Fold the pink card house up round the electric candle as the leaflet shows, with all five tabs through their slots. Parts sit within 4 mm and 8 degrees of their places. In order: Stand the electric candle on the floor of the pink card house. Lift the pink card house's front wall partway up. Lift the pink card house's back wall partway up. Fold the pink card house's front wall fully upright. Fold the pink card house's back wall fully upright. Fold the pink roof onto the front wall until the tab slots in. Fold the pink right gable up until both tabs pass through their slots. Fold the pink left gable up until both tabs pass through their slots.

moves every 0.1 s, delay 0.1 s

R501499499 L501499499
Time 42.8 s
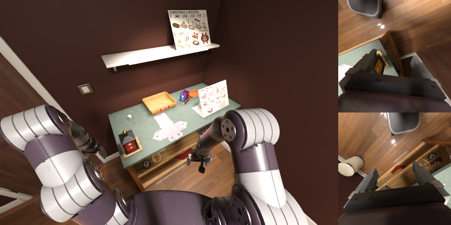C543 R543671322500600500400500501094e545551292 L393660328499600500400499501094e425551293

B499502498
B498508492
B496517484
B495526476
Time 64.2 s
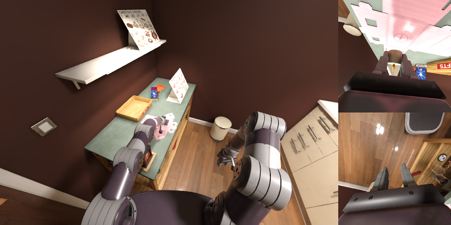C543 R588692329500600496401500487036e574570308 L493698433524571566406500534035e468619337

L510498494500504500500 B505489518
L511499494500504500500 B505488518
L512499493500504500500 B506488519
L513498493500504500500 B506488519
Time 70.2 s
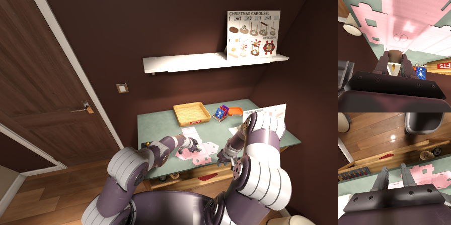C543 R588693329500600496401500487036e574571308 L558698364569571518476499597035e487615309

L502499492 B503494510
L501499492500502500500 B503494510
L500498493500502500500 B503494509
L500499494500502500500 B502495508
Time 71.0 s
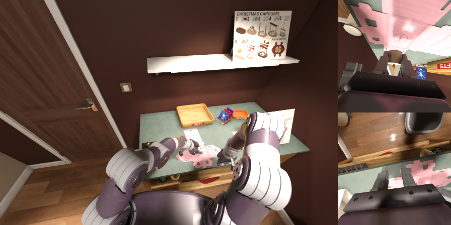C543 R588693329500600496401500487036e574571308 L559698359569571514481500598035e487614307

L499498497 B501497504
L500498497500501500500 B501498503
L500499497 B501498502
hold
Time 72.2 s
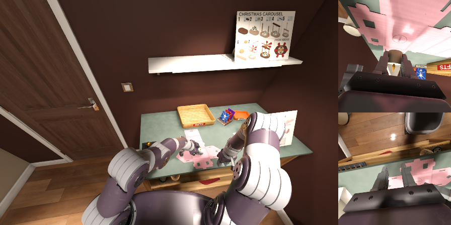C543 R588692329500600496401500487036e574571308 L561702359569571513482500598035e489617309

L504520505
Re500500502 L503517503e505515505
Re501500502 L501513500e504510504
Re501500502 L499508499e502507502
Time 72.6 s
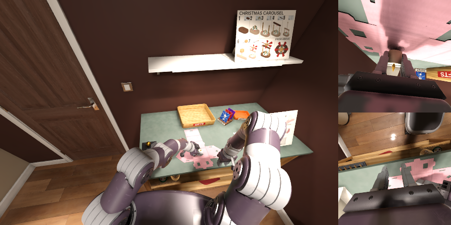C543 R588692329500600496401500487036e574570308 L562709361570571513481500598035e491623311

L499504499
hold
L499500499500499500519
hold
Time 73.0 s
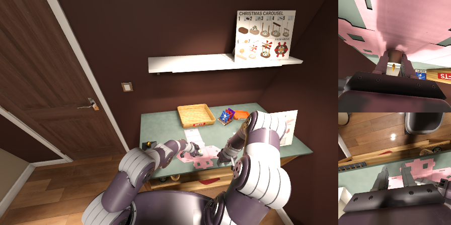C543 R588692329500600496401500487036e574570309 L562711361570570514481500598046e491624311

hold
L499499499
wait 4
L497499499
hold
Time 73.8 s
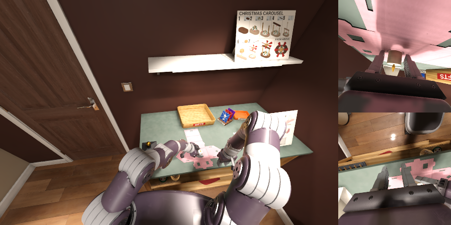C543 R588692329500600496401500487036e574570309 L562711361570570514480500598054e491624311

hold
hold
R485505498 L488488497
R472512498 L477479494500501501469
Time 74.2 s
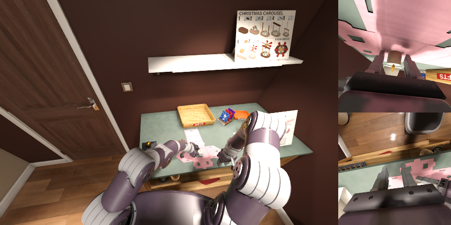C543 R588692329500600496401500487036e573570309 L561711361570571514481500598054e489622311

R466515497500499500500 L473482491500502502500
R466515497 L475491489499503504460
R468515497500499500500 L483503491499503505477
R471516498 L492512493499502504500
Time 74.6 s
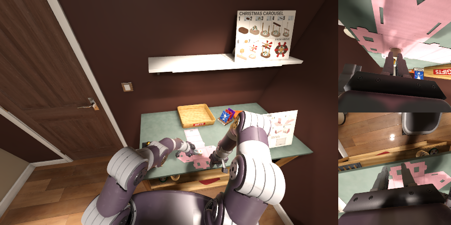C543 R574699329501600496401500486036e565575315 L551705358567573512483500599000e485614309

R480520498 L498516495
R489522499 L500515498500501501500
R495514498 L499514497
L497511497
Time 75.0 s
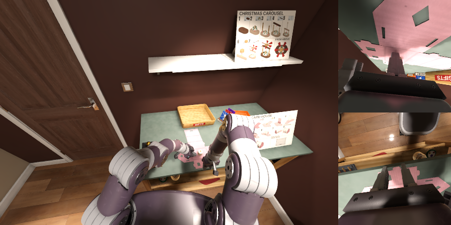C543 R566708329500600496401500485036e562582318 L551711356565575510485500599000e486618310

R499499499 L496511496
hold
hold
hold
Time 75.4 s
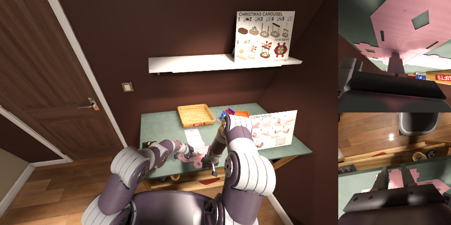C543 R566708329500600496401500485036e562583320 L551711357566574511485499599000e485620311

hold
hold
R500500501
R500500502
hold
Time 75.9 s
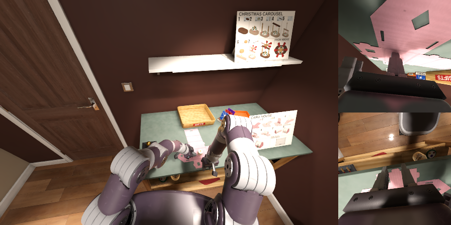C543 R566708329500600496401500485036e562583320 L551711357566574511485499599000e485620311

hold
R499499500
hold
R499503501
R499511502 L497512496
R499514502 L497513495
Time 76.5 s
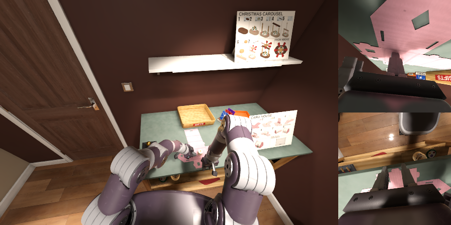C543 R566710330500600496401500485036e562585321 L551711357566574511485499599000e485620311

R499512501
R500509500
R500505501501500500500 L497514495
R500503500
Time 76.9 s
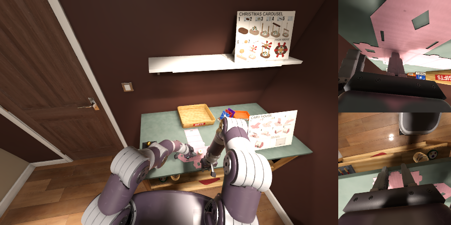C543 R566714330500600496401500485036e562588322 L551711357567574511485499599000e486620311

hold
hold
R500501501
R500501502499500500497
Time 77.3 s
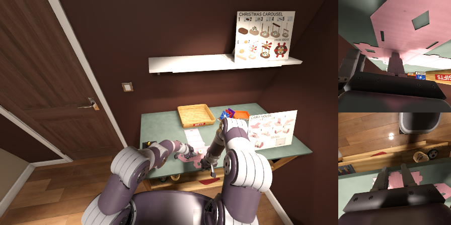C543 R566714330500600497401500485036e563588322 L551711357567574511485499599000e486620311

R500500502
hold
R500500501500500500497
hold
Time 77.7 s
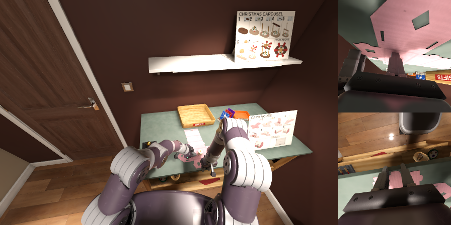C543 R566714331501600497401500485030e562588322 L551711357567574511485499599000e486620311

R500500500500500500497
hold
R500500500500500500497
hold
